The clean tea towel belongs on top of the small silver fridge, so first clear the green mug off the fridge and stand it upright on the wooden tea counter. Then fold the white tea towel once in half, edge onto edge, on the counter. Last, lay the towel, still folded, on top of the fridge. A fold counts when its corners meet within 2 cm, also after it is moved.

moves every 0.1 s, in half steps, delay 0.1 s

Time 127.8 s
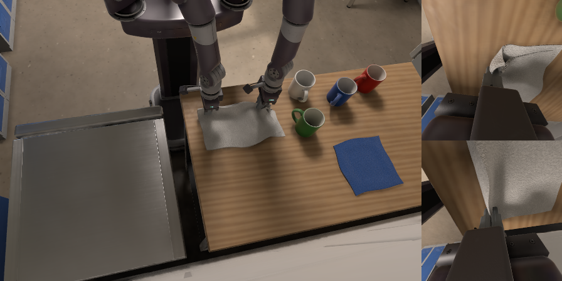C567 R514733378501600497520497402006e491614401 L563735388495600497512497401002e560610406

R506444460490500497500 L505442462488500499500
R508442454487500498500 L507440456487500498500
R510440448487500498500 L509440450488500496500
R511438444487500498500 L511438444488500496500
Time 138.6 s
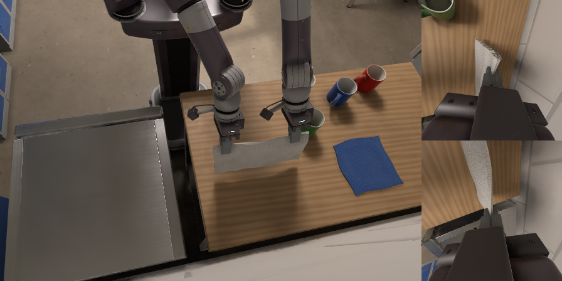C567 R523691324508591460517459410006e482607397 L574693334523590463510460409002e548598410

R497498500
hold
hold
hold
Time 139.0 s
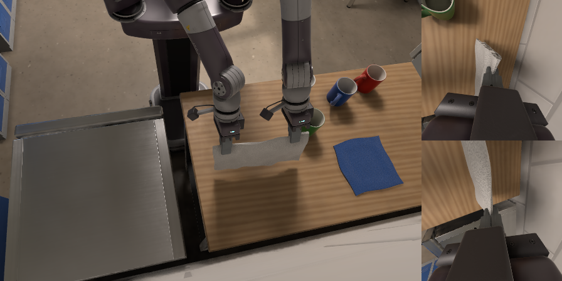C567 R523691324508591460517459410006e482607397 L574693334523590463510460409002e548598410

hold
hold
hold
hold
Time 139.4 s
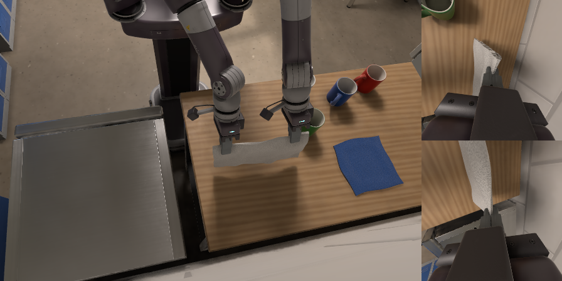C567 R523691324508591460517459410006e482607397 L574693334523590463510460409002e548598410

hold
hold
hold
hold
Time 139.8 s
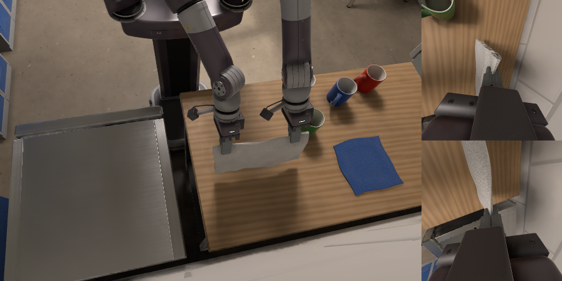C567 R523691324508591460517459410006e482607397 L574693334523590463510460409002e548598410

hold
hold
hold
hold
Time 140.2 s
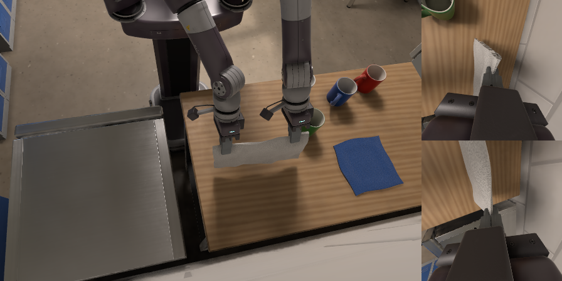C567 R523691324508591460517459410006e482607397 L574693334523590463510460409002e548598410

hold
hold
hold
hold
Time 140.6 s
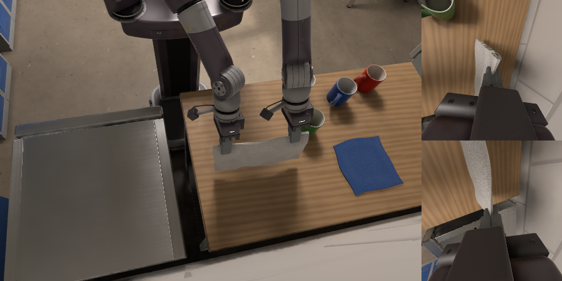C567 R523691324508591460517459410006e482607397 L574693334523590463510460409002e548598410

hold
hold
hold
hold
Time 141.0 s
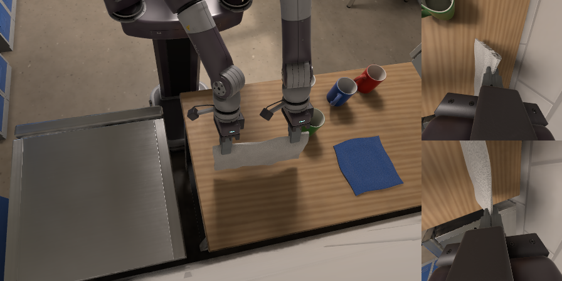C567 R523691324508591460517459410006e482607397 L574693334523590463510460409002e548598410

hold
hold
hold
hold
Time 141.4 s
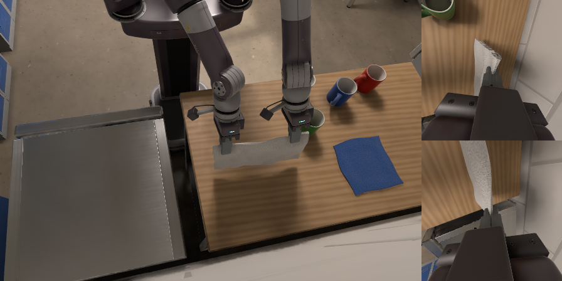C567 R523691324508591460517459410006e482607397 L574693334523590463510460409002e548598410

hold
R496508512 L498508513
R493522524503500500500 L495522524502500501500
R490532535 L493532534
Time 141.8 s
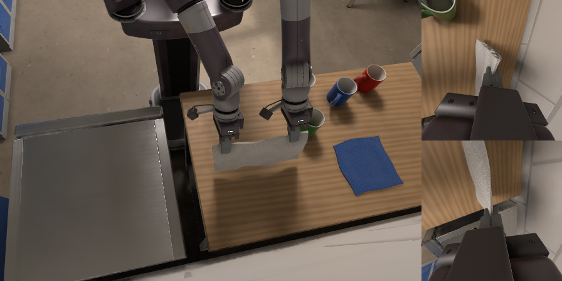C567 R523693325508591460518459410006e482607397 L574695335523590464511461409002e548598410

R489540543 L490542542502502501500
R489546546503500500500 L489548546502502504500
R488548548 L489548546
R488550548502500501500 L492550546499502504500
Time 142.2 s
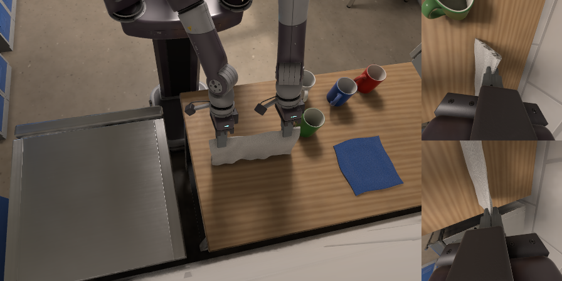C567 R521703334508592462517461410006e482606398 L573704344521591465511462408002e549598410

R490550549502500501500 L492552546501502506500
R488550548503500500500 L490550545501502506500
R488548548503500500500 L489550543501502506500
R488548548503500500500 L488552548499502504500
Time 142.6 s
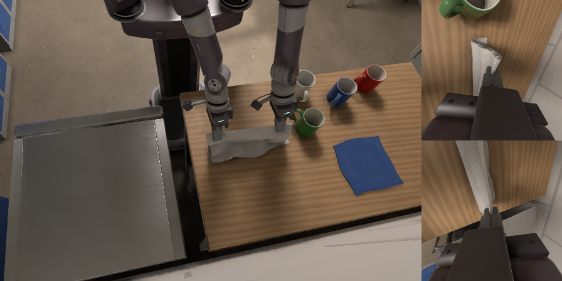C567 R519715345507593463517463409006e485608400 L571717354515593465511464408002e552603409

R488548548503500500500 L487556557501504506500
R488546548502500501500 L485554558503504507500
R488542545503500502500 L487548552503502507500
R487536542504500501500 L488542548504500505500
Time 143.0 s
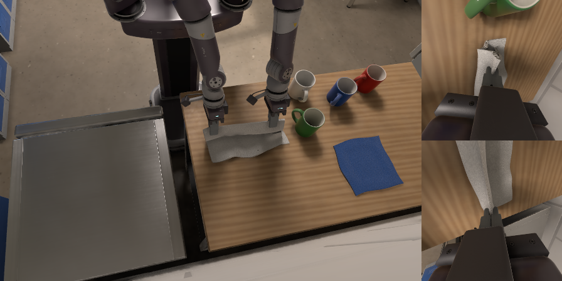C567 R517725354507593464518464408006e488612401 L569726364511593465510464407002e552610415

R488530541 L489536543504502505500
R488528541503500500500 L490530542502502504500
R489526539 L490526542502502504500
R490522535503500500500 L492522536
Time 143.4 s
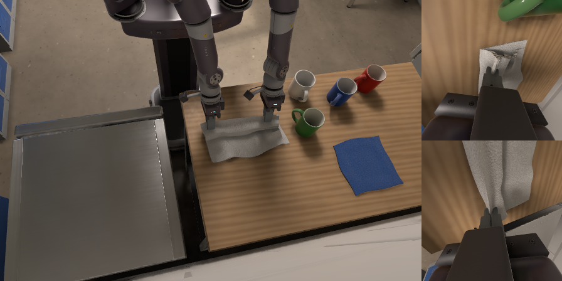C567 R515733364507594467518466408006e488617405 L567735374506594467510466406002e552618422

R492518529 L492518529503500502500
R494510518502500501500 L494512518
hold
L499502504500500500500
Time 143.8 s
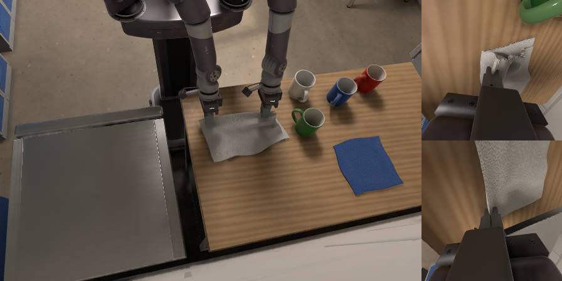C567 R515735367506594468518467407006e489619407 L566737377505594467511467406003e552619423

hold
hold
R496492502502500501500 L499496504506498495500
R496484499504500501500 L498490503511496488500
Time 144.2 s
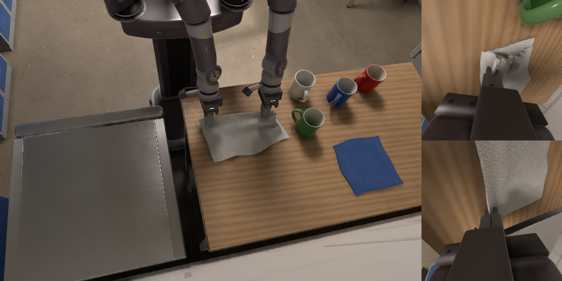C567 R515735368506595468518467407006e489619407 L566737377505594467511467406003e552619424

R497478498504500501500 L498482503512494484500
R498474496504500501500 L498472499510494483500
R499462487504500501500 L501460488508496486500
R503452475504502501500 L503450475506498492500
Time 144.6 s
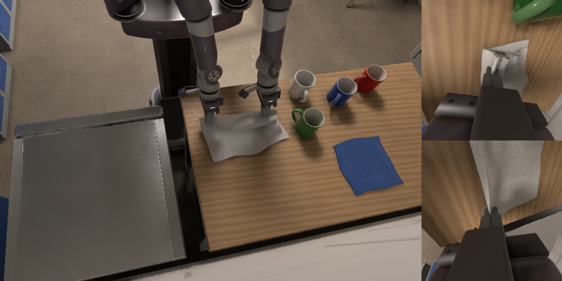C567 R515730366506596471518471406006e489614405 L566732377517595475511473404002e548616422

R506446465 L507446463505498496500
R508444454502500501500 L507444456
R509442450 L508442451499500502500
R509440445498500499500 L509440445
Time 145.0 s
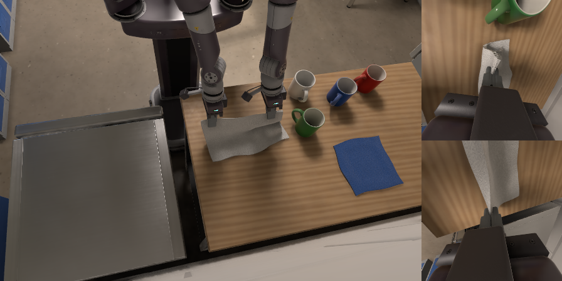C567 R516717356505596474518473405006e486605402 L568719367519595477512475404002e549603413

R511440439494500498500 L511440439493502503500
R513444433490500497500 L511442432490502503500
R514444429487500498500 L514442429489502502500
R512446428488500499500 L514444429487502501500
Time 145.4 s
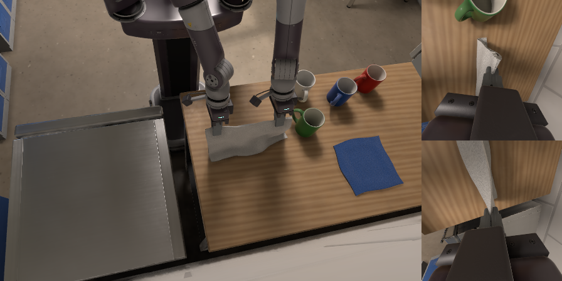C567 R519704342506595468518468407006e483604400 L571707352517594472511470405002e550598412

R513448426487500498500 L513448426484502501500
R514454424485500497500 L513452423484502501500
R515460420483500496500 L515458420483502500500
R514468419481500496500 L515468420483502500500
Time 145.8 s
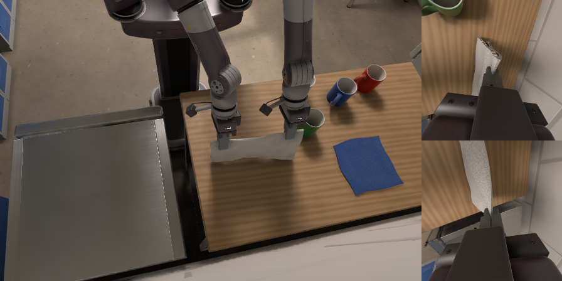C567 R522695327507592461517460410006e482606398 L574698337516591463510461409002e550599410

R510478434482500497500 L512478435484502501500
R508486454488500496500 L507486456487502501500
R503492478492500497500 L502492480491500499500
L500494497
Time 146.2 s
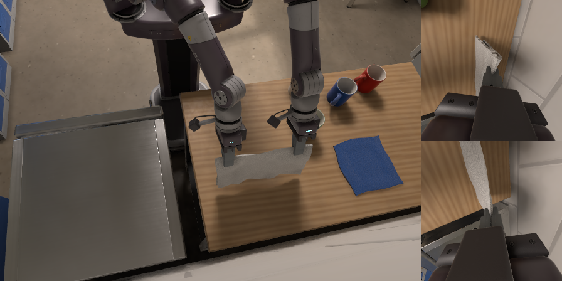C567 R525691314509587452516451414006e482612393 L576695324514587454510452413002e552603407

L498496503
hold
hold
hold
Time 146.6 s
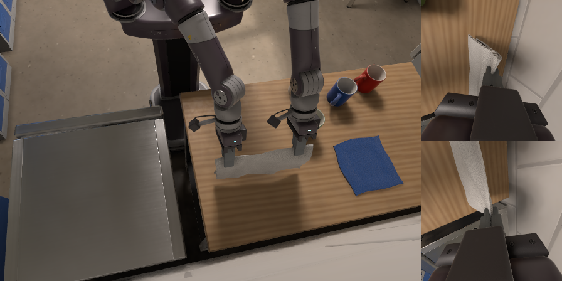C567 R525691314509587451516450415006e482612393 L576694324515587453510451413002e552603407

hold
hold
hold
hold
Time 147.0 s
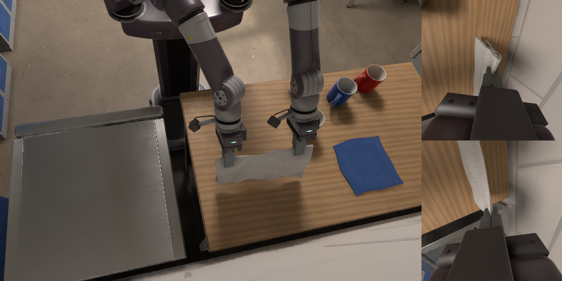C567 R525691314509587451516450415006e482612393 L576694324515587453510451413002e552603407

hold
hold
hold
hold
